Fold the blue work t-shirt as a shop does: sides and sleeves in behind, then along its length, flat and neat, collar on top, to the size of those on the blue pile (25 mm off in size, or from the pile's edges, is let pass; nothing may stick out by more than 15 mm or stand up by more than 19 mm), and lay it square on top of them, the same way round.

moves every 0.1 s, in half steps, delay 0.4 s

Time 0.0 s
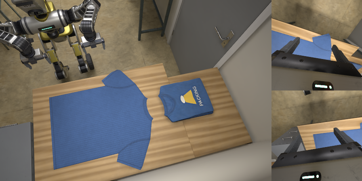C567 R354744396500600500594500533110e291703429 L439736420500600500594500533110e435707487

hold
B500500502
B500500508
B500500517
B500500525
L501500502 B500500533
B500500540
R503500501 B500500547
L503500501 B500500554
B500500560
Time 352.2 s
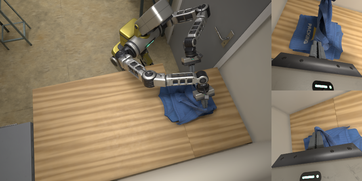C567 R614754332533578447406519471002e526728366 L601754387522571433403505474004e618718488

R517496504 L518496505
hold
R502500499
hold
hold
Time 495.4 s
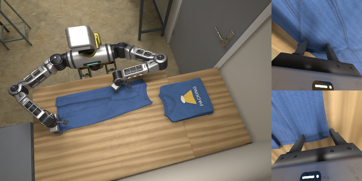C567 R378802309500600501524500403085e323755355 L476801380500600500437500423060e544736400

L492488506
L493482505
L493478505
L495476502
L496478502
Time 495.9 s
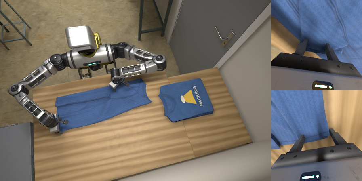C567 R378802309500600501524500403085e323755355 L473799382500600500437500423060e543735398

L496480502
hold
hold
L499500498
hold
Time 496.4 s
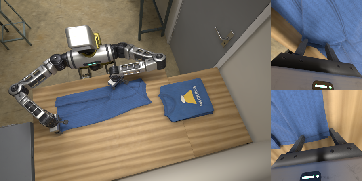C567 R378802309500600501524500403085e323755355 L472793384500600500437500423060e542731399

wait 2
L514496496500492500500
L528490490500486500496
L542488486500482500500
L550488485500478500492
L558490483500474500500
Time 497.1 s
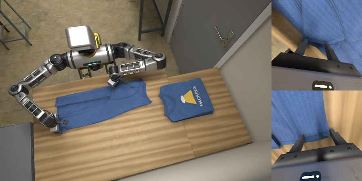C567 R378802309500600501524500403085e323755355 L472793383500600500437500422060e542731399

L566492480499472498496
L575496476499470498500
L581500476499468498497
L584504477497470499500
L584508477497470499496
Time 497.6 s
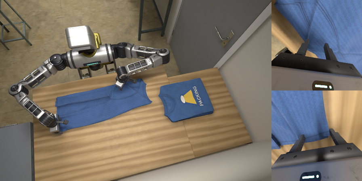C567 R378802309501600501524500403085e323755355 L485790379499600500454500411048e549735411

L581512476497472499500
L577514477497474499500
L568514481497478499500
L554512483497482499500
L530506489497490499500
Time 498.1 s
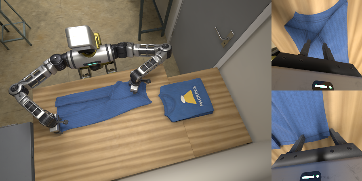C567 R378802309500600501524500403085e323755355 L508790373500600499482498402041e555744426

L509502496498496501497
L500500500500500500497
hold
hold
L499500498
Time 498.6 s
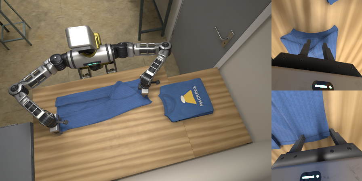C567 R378802309500600501524500403085e323755355 L522793369499600496498496400041e556749434

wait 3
L496506495500502500500
L492512491500504500500
L491516489500504500500e498490490
L491518489500504500500e498490490
L492518491e500500489
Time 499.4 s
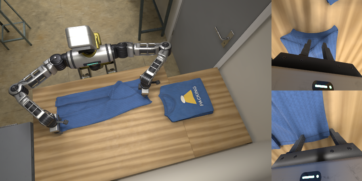C567 R378802309500600501524500403085e323755355 L522793369500600496497496400038e556749434

L495520493500502500500e501506493
L497518497e501506497
L499516498e501502502
L500514500
L500510500
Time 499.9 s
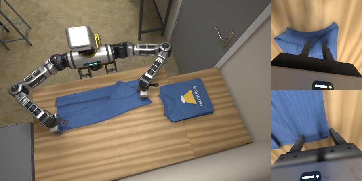C567 R378802309500600501524500403085e323755355 L519798366500600497494497400038e556748430

hold
L500502500500500500497
L500500500500500500496
hold
L499500498500500500503
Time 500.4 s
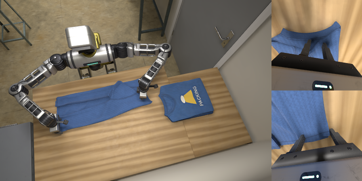C567 R378802309500600501524500403085e323755355 L519802366500600496493496400038e556748430

hold
hold
L500502500
hold
hold
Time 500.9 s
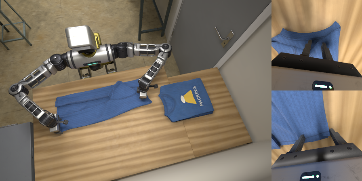C567 R378802309500600501524500403085e323755355 L519802366499600496493496400037e556749431

L499504498
hold
L500504500
L499504498502498499505
L500504496502492499500
L502504495502490499505
L503504492500490500500
L503504492502490499505
L503506492502490499500
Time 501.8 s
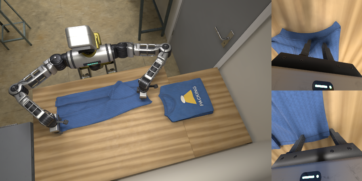C567 R378802309500600500524500403085e323755355 L519802366500600496494496400042e556749430

L503506492502492499506
L504506494502492499500
L504506494502492499506
L503504492
L503504492502494499505
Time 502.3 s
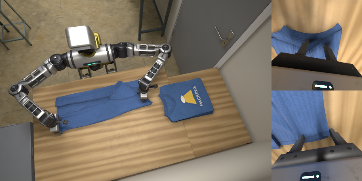C567 R378802309501600500524500403085e323755355 L520802365500600497504497400057e556748429

L503506492503494501500
L503506492501494502506
L503506492500494500500
L504506494502494499506
L503506492502496499500
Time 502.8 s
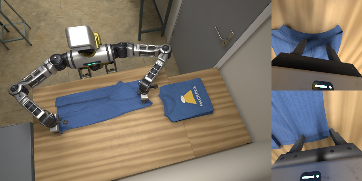C567 R378802309500600500524500403085e323755355 L520802363501600497509497400067e556748427

L503504492502496499505
L503506492
L504506494502496499506
L503506492
L503506492500496500506
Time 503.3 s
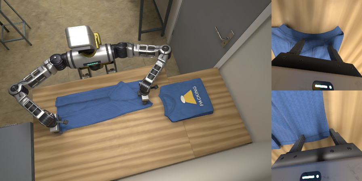C567 R378802309501600500524500403085e323755355 L521802362500600497513497401078e555748426

L503506492500496500500
L504506494502496499505
L503506492
L503506492500496500506
L503506492
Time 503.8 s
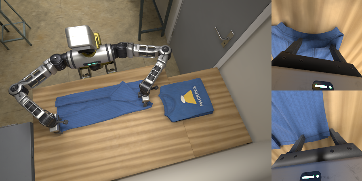C567 R378802309501600500524500403085e323755355 L521802360500600497516497401094e555747425

L504506494502498499505
L504506494502498499500
L502504495
hold
L501506497
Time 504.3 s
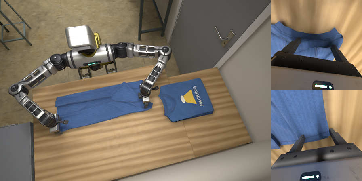C567 R378802309501600500524500403085e323755355 L522802358500600498519498402110e555747423

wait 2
L502500499
L502498499
L501496497
L499492498
L500490500
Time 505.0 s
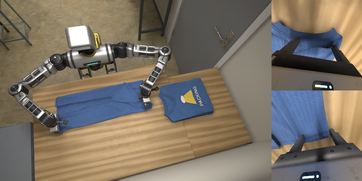C567 R378802309500600500524500403085e323755355 L522802358501600498519498402110e555747423

L498490501
L499490498
L499488498
L500488500
L500490500
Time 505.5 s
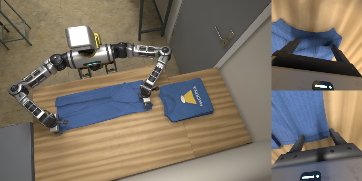C567 R378802309500600501524500403085e323755355 L523800357501600498519498402110e555746423

L499490498
L499490498
L500492500
L500494500
hold
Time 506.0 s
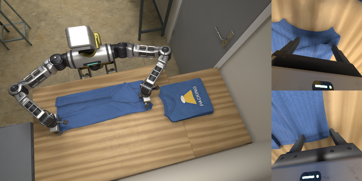C567 R378802309500600501524500403085e323755355 L523797357501600498519498402110e555746423

L497498499500500500496
L497500497500506500500
L496500495500514500492
L492500492500522500500
L492500491500528500491
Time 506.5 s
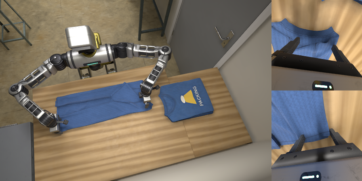C567 R378802309500600501524500403085e323755355 L522795357501600498519498402110e555745422

L491500489500534500500
L489502490500536500492
L489502490500534500500
L489500490500532500495
L490500491501528502500
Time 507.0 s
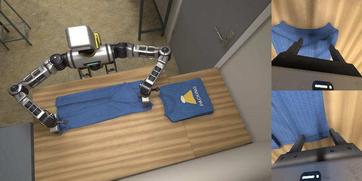C567 R378802309500600501524500403085e323755355 L521795356500600498501498400089e554745420

L493502494500522500500
L498502496500514500500
L498502496
L499504498
L500506500
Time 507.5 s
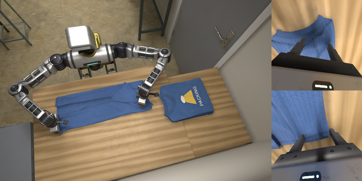C567 R378802309500600501524500403085e323755355 L518796353499600499471498404076e553745417

L500508500
L499510498
L499512498
L498512501e502498504
L498512501e502498504
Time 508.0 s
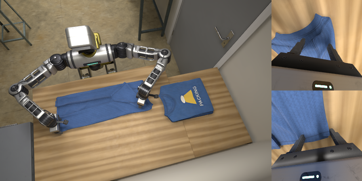C567 R378802309500600501524500403085e323755355 L518796353499600499467498406076e553745417

L500512500e501500502
L500512500
L500510500
L500512500
L500510500
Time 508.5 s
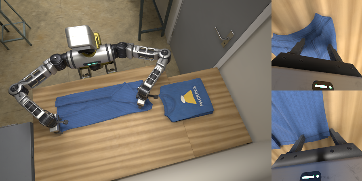C567 R378802309500600500524500403085e323755355 L518799353499600499467498406076e553745417

L500506500500500500497
L500506500500500500496
hold
L501504502502500499503
hold
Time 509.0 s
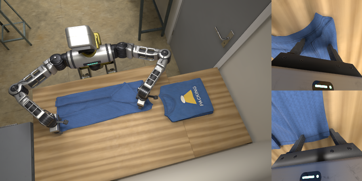C567 R378802309500600500524500403085e323755355 L518802353499600498467498406076e553746417

hold
hold
hold
hold
hold
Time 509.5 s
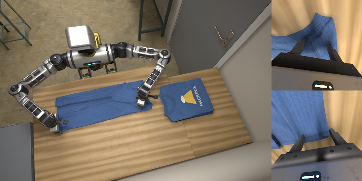C567 R378802309500600500524500403085e323755355 L518802353499600497467497406076e554746417

hold
L499506498502500499504
L499504498502496499500
L500504496503494501504
L501504493503494501500
L501504493502494499504
L501506493502494499500
L501506493502494499504
L501504493502494499500
L501506493502494499505
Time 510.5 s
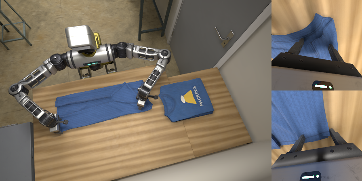C567 R378802309500600500524500403085e323755355 L518802352499600498470498405083e553746416

L502506495502494499500
L502506495502494499504
L503506492502494499500
L503504492502494499505
L503506492
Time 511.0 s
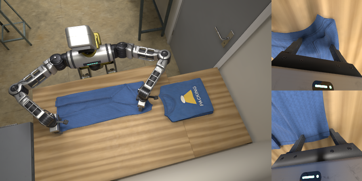C567 R378802309500600500524500403085e323755355 L518802351499600498475498403095e553746415

L501506493502496499504
L501504493501494497500
L502504495
L503506497502498499500
hold
